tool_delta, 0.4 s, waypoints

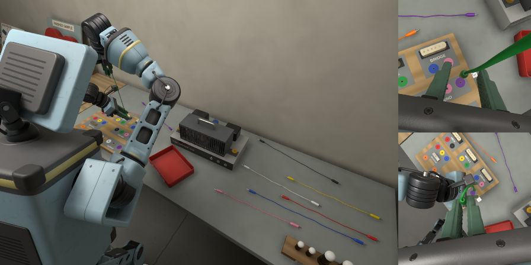R -385 414 802, -23 91 34, 84 1 54, 9. L -387 682 836, 54 81 22, 39 0 -92, 40. Base. Camera 864, -1 70 72, 100 1 0

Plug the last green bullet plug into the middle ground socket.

R500500500500500500491 L500501500500500500460 B500500500
